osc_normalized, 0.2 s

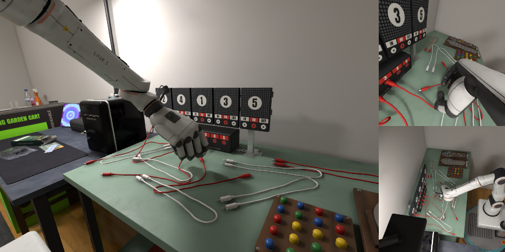R 585 -45 825, 31 1 -95, 0 -100 -1, 7, tips 24 46 155, 25 87 156, 9 62 105, -14 57 94, -30 55 85. Base. Camera 125 -385 1097, 77 58 -28, 59 -81 -6

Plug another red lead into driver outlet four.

[0.025, -0.006, -0.014, -0.007, -0.027, 0.028, 0.90, 0.000, 0.000, 0.000, 0.000, 0.000, 0.000, 0.000, 0.000, 0.000, 0.000, 0.000, 0.000, 0.000, 0.000, 0.000, 0.000, 0.000, 0.000]
